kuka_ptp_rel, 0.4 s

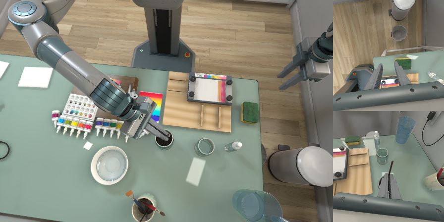R joints 97 13 -96 72 -73 49 -15, 753 120 149, 21 59 -78, 94 -34 0, 5. L joints 132 77 -122 103 -79 97 -64, 496 544 177, 0 0 -100, 100 4 0, 40. Torso joints 556. Base. Camera 863 145 770, -31 -5 -95, -12 99 -1

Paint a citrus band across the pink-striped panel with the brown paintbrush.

R: PTP_REL {A1 -0.62, A2 -1.66, A3 0.36, A4 -2.50, A5 0.18, A6 0.33, A7 -0.97}
R: GRIP(0.0)
L: PTP_REL {A1 -0.02, A2 0.01, A3 -0.01, A4 -0.06, A5 0.00, A6 -0.02, A7 -0.06}
